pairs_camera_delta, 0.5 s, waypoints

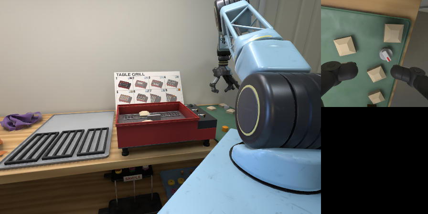R 420 -104 1166, 5 95 30, 96 -13 26, 48, tips 0 -37 159, 30 119 162, 0 35 161, -30 125 157. Base. Camera 372, 0 -95 -30

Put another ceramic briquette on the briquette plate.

position x=+41 y=+39 z=+61 rotation rx=+0.5 ry=-0.4 rz=+0.4 grip=-1 thumb thumb_x=+0 thumb_y=+0 thumb_z=-1 index index_x=+0 index_y=+5 index_z=-5 middle middle_x=+0 middle_y=+0 middle_z=+0 ring ring_x=+0 ring_y=+0 ring_z=+0
